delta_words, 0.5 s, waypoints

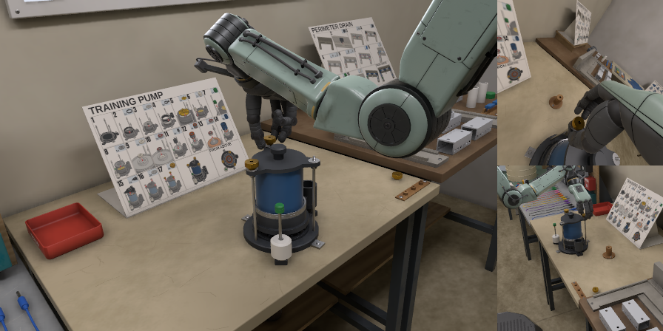R 30 313 860, 0 100 0, 69 0 72, 39, tips 20 27 148, 31 85 150, 8 85 150, -13 49 78. Base. Camera 516, -2 40 91, 100 6 0

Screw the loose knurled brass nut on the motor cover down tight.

R right 4 away 26 close 11t500500500i500500500m500500500r500499502 B500500500
